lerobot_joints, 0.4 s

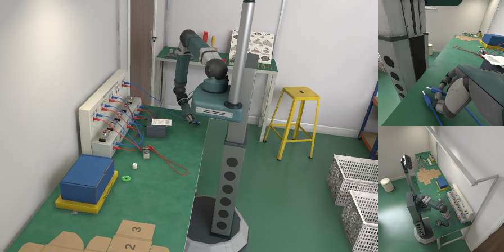R joints 51 71 105 54 -130, 175 -198 819, -59 -1 -81, -2 100 0, 1, tips 18 32 108, 19 53 110, 6 44 67. Torso joints 769. Base. Camera -120 1718 1824, 15 -87 -47, -97 -21 8
{"j1.pos": 51.0, "j2.pos": 70.6, "j3.pos": 104.8, "j4.pos": 54.3, "j5.pos": -129.8, "grip.pos": 1, "thumb_x.pos": 18.3, "thumb_y.pos": 32.2, "thumb_z.pos": 107.7, "index_x.pos": 19.5, "index_y.pos": 53.2, "index_z.pos": 110.0, "middle_x.pos": 6.3, "middle_y.pos": 43.5, "middle_z.pos": 67.0, "t1.pos": 769.1, "forward.pos": 0.0, "left.pos": 0.0, "turn_left.pos": 0.0}

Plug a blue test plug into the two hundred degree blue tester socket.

{"j1.pos": 50.9, "j2.pos": 69.8, "j3.pos": 105.4, "j4.pos": 54.7, "j5.pos": -129.8, "grip.pos": 0, "thumb_x.pos": 18.3, "thumb_y.pos": 39.0, "thumb_z.pos": 102.7, "index_x.pos": 20.9, "index_y.pos": 40.9, "index_z.pos": 101.8, "middle_x.pos": 6.3, "middle_y.pos": 43.5, "middle_z.pos": 64.0, "t1.pos": 769.1, "forward.pos": -0.2, "left.pos": 0.0, "turn_left.pos": 0.0}
